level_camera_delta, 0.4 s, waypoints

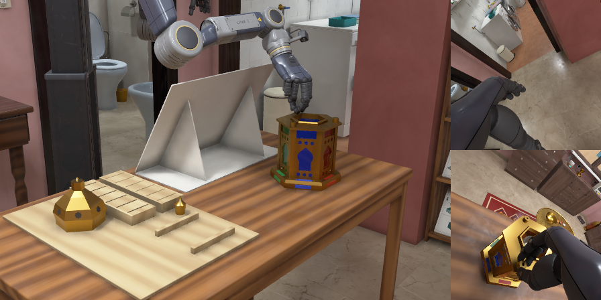R 192 375 1431, 0 100 0, 55 0 -83, 7, tips 13 36 124, 23 58 125, 6 58 125, -10 42 56, -22 42 51. L -97 199 2168, 0 100 0, -48 0 -88, 96, tips 15 12 123, 21 -106 124, 4 -106 125, -13 -107 122, -28 -104 102. Base. Camera 553, 0 33 94, 100 -1 0

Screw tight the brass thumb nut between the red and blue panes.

R502494501499457500506t500496500i500504500m500504500r500500500l500500500 L500500500
